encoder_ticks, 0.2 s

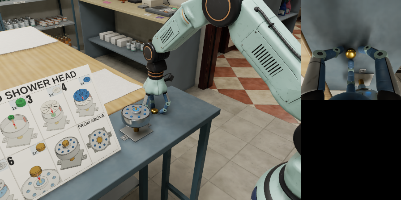R joints 46 40 88 8 47 -159, 375 -405 16, 0 0 -100, -30 95 0, 41, tips 0 -28 146, 24 14 147, -24 14 147. Torso joints 278. Base. Camera 351 447 590, 4 -85 -53, -100 -6 1
2571,2505,3052,2139,2578,242,41,0,-28,146,24,14,147,-24,14,147,278,0,0,2048

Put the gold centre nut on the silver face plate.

2571,2504,3053,2139,2578,242,30,0,-23,146,19,11,147,-19,11,147,278,0,0,2048
